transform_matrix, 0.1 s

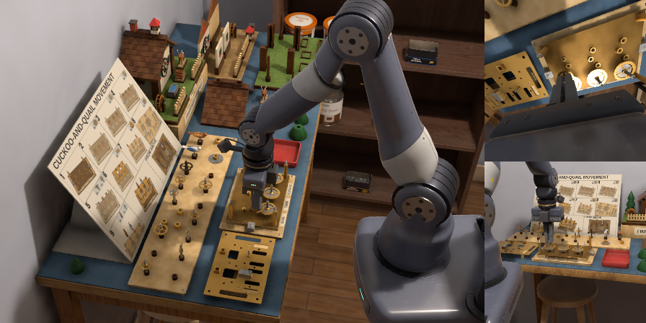R 384 -163 66, -1 0 -100, -24 -97 0, 5. Camera 461 956 1160, -3 -76 -65, -100 3 0
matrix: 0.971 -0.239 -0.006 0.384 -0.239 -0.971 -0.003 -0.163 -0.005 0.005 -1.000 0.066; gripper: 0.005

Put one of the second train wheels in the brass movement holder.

matrix: 0.971 -0.239 -0.005 0.384 -0.239 -0.971 -0.003 -0.163 -0.004 0.004 -1.000 0.065; gripper: 0.018
